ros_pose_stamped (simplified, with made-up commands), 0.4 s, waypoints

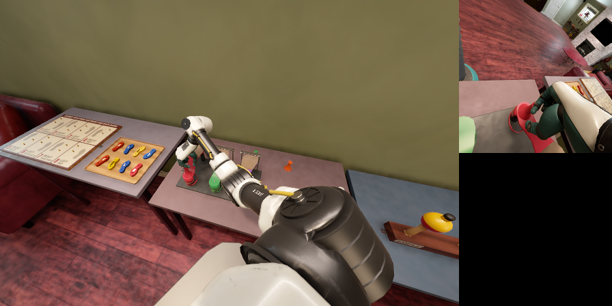R 534 -256 155, -1 0 -100, 24 97 0, 10, tips 15 21 124, 18 48 119, 6 44 74, -10 40 66, -21 39 60. Base. Head -44 46. Camera 51 -68 757, 49 -47 -73, -69 -72 0
pose: {position: {x: 0.5338, y: -0.2560, z: 0.1553}, orientation: {x: -0.120, y: -0.993, z: 0.001, w: 0.005}}
gripper: {position: 0.0101}
thumb: {thumb_x: 0.0151, thumb_y: 0.0205, thumb_z: 0.1244}
index: {index_x: 0.0180, index_y: 0.0475, index_z: 0.1190}
middle: {middle_x: 0.0063, middle_y: 0.0436, middle_z: 0.0741}
ring: {ring_x: -0.0099, ring_y: 0.0404, ring_z: 0.0660}
little: {little_x: -0.0212, little_y: 0.0389, little_z: 0.0596}
base: {forward: 0.0000, left: 0.0000, turn_left: 0.000}
head: {pan: -0.767, tilt: 0.808}

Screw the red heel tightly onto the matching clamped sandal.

pose: {position: {x: 0.5365, y: -0.2330, z: 0.1498}, orientation: {x: -0.117, y: -0.993, z: -0.009, w: 0.009}}
gripper: {position: 0.0392}
thumb: {thumb_x: 0.0151, thumb_y: 0.0198, thumb_z: 0.1252}
index: {index_x: 0.0150, index_y: 0.1055, index_z: 0.1224}
middle: {middle_x: 0.0063, middle_y: 0.0435, middle_z: 0.0733}
ring: {ring_x: -0.0099, ring_y: 0.0405, ring_z: 0.0664}
little: {little_x: -0.0209, little_y: 0.0388, little_z: 0.0597}
base: {forward: -0.0001, left: 0.0004, turn_left: 0.001}
head: {pan: -0.765, tilt: 0.808}
